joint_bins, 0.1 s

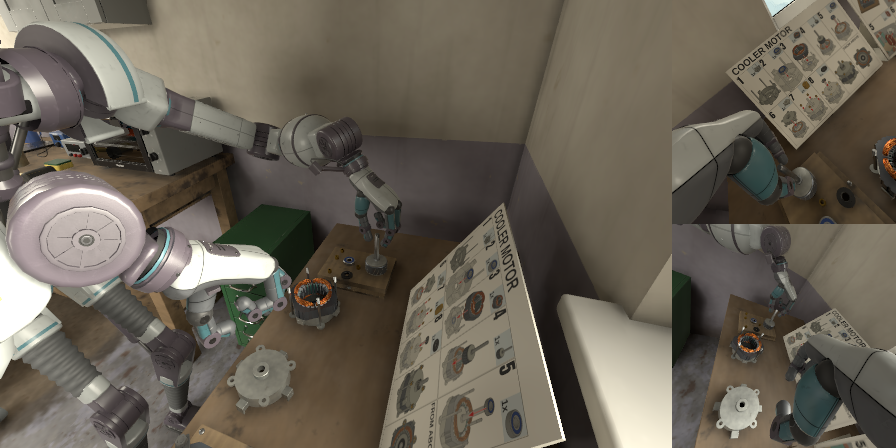R joints 76 54 -52 127 69 -69 9, 592 -107 195, 0 0 -100, 58 82 1, 21, tips 24 29 134, 25 87 136, 8 54 93. L joints 60 54 -37 113 49 -70 24, 711 269 122, 0 0 -100, -95 30 0, 11, tips 22 -35 153, 24 -80 155, 8 -54 93. Torso joints 458. Base. Camera 811 -359 535, -27 82 -51, 96 28 -4

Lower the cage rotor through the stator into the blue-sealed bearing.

128 128 128 128 128 128 128 45 128 128 128 128 128 128 128 128 128 127 128 128 128 127 129 128 24 128 128 128 128 128 128 128 128 128 128 128 128 128
